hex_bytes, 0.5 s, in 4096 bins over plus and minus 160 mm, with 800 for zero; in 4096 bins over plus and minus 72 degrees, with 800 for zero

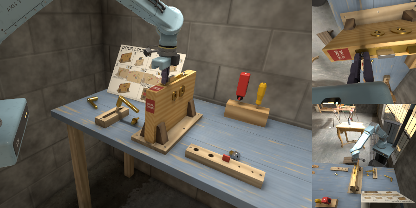R 47 242 741, 1 100 1, 46 -1 89, 7. Base. Camera 486, 2 42 91, 100 -5 0

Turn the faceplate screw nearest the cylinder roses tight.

7D17E88047FF7FBE7DFFF800800800
